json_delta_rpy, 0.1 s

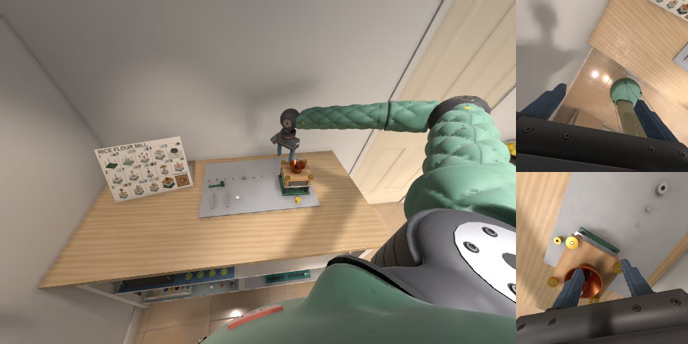R 689 -465 239, 0 0 -100, 93 37 0, 60. L 590 556 633, 0 0 -100, 0 -100 0, 110. Base. Head -26 45. Camera 133 -36 811, 63 -31 -71, -44 -90 0

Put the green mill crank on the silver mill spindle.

{"right": {"position": {"x": 10.2, "y": 20.5, "z": -7.3}, "rotation": {"roll": -0.1, "pitch": -0.4, "yaw": 3.6}, "grip": 0.38}}
